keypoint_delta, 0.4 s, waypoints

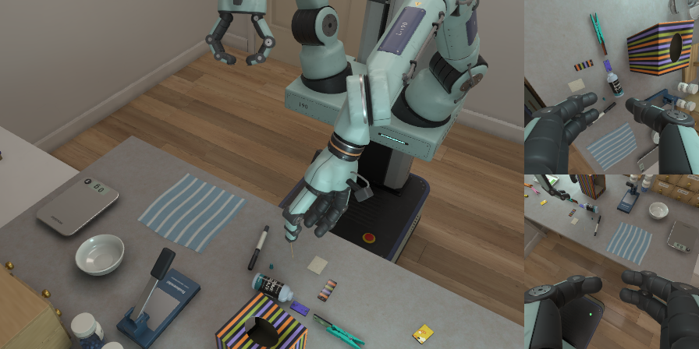R -51 551 970, -5 88 -47, -99 4 16, 26, tips 0 -25 159, 15 23 160, -15 23 160. L 85 673 563, -31 93 -18, -70 -36 -62, 45, tips 0 35 177, 15 -33 178, -15 -33 178. Camera 843, 0 69 73, 100 0 0

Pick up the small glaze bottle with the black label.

R535487486492507509483503513t500499500i500500500m500500500 L459520495528504476506502507t500500500i500500500m500500500
